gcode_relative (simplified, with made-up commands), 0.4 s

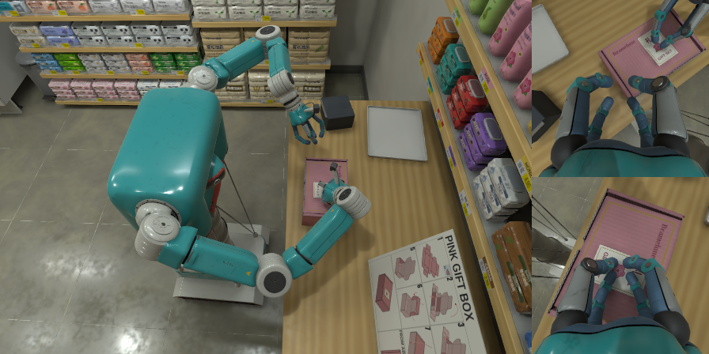R 493 -1 962, -23 64 -73, 85 -23 -47, 21, tips 0 -14 123, 14 0 123, 0 21 126, -17 0 125. L 439 150 1035, 54 -36 -76, 4 -89 46, 34, tips 0 24 123, 23 0 123, 0 -24 124, -23 0 123. Base. Camera 381 -563 1891, -9 54 -84, 99 9 -5

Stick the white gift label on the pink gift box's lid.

T1 G91 G1 X-5.3 Y0.4 Z0.7 A-0.1 B0.6 C0.3 S24.9
T1 M100 (middle) 0.0 -4.7 -1.1
T1 M100 (ring) 2.7 0.0 -0.7
T2 G91 G1 X0.3 Y0.0 Z-0.1 A0.0 B0.0 C0.0 S34.5
